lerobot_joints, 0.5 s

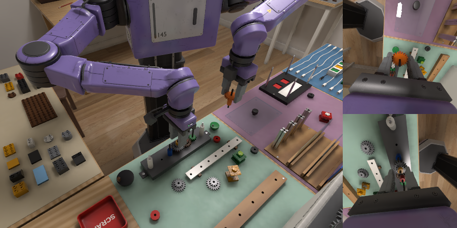R joints 83 40 86 111 -67 -101 -7, 444 -106 882, 0 0 -100, -94 -33 0, 30. L joints 126 35 57 123 -47 -79 27, 386 97 965, 0 0 -100, 95 33 0, 42. Torso joints 745. Base. Camera 829 -254 1404, -67 22 -71, 31 95 0
{"right_j1.pos": 83.4, "right_j2.pos": 40.1, "right_j3.pos": 85.6, "right_j4.pos": 110.8, "right_j5.pos": -66.8, "right_j6.pos": -101.1, "right_j7.pos": -6.7, "right_grip.pos": 32, "left_j1.pos": 126.3, "left_j2.pos": 35.1, "left_j3.pos": 57.0, "left_j4.pos": 123.4, "left_j5.pos": -47.1, "left_j6.pos": -78.7, "left_j7.pos": 26.7, "left_grip.pos": 45, "t1.pos": 744.8, "forward.pos": 0.0, "left.pos": 0.0, "turn_left.pos": 0.0}

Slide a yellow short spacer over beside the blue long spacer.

{"right_j1.pos": 81.5, "right_j2.pos": 39.9, "right_j3.pos": 85.8, "right_j4.pos": 110.4, "right_j5.pos": -68.6, "right_j6.pos": -100.5, "right_j7.pos": -7.0, "right_grip.pos": 32, "left_j1.pos": 126.4, "left_j2.pos": 35.2, "left_j3.pos": 57.1, "left_j4.pos": 123.4, "left_j5.pos": -46.8, "left_j6.pos": -78.9, "left_j7.pos": 26.7, "left_grip.pos": 34, "t1.pos": 743.4, "forward.pos": -0.1, "left.pos": 0.0, "turn_left.pos": 0.0}
